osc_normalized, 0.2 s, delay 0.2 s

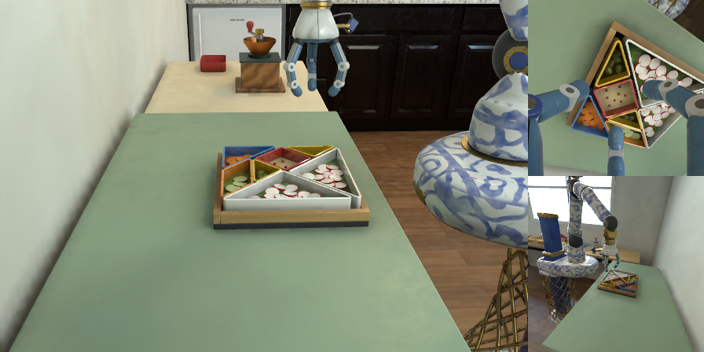R 395 -151 177, -1 12 -99, 4 99 12, 61, tips 0 -38 147, 33 19 147, -33 19 147. Base. Camera 553 842 459, -5 -90 -43, -100 6 1

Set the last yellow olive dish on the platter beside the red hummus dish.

done
